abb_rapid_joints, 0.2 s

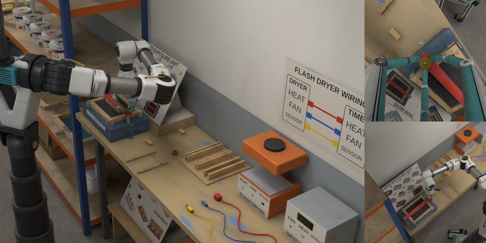R joints 65 51 -67 98 -105 95 149, 506 -215 143, 0 1 -100, 27 96 1, 27, tips 0 -20 199, 17 10 200, -18 9 199. Torso joints 474. Base. Camera -1400 -1221 1331, 81 31 -50, 37 -93 1
MoveAbsJ [64.9,50.6,-66.6,97.7,-105.4,95.0,149.1], vmax, fine, tool0;
g_MoveTo 27.1;
Set_thumb [0.0,-19.8,199.1];
Set_index [17.0,10.5,199.6];
Set_middle [-17.9,8.9,199.3];
Set_torso [474.5];
Set_base [0.0,0.0,0.0];

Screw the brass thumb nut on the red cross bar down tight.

MoveAbsJ [66.8,51.0,-69.6,97.8,-104.5,93.6,112.3], vmax, fine, tool0;
g_MoveTo 30.5;
Set_thumb [0.0,-22.4,199.1];
Set_index [18.4,10.1,199.5];
Set_middle [-18.4,10.4,199.3];
Set_torso [475.6];
Set_base [0.1,-0.1,0.0];
